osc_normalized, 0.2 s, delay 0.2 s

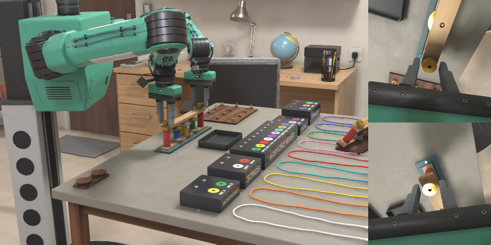R 351 -32 105, 0 0 -100, -84 54 0, 36. L 437 215 105, 0 0 -100, -97 22 0, 36. Base. Camera 653 -1669 569, -14 95 -27, 99 14 -2

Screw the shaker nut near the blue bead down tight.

[-0.002, 0.000, -0.002, 0.000, 0.000, -0.020, 0.77, -0.003, 0.002, 0.000, -0.002, -0.002, -0.030, 0.78, 0.000, 0.000, 0.000]
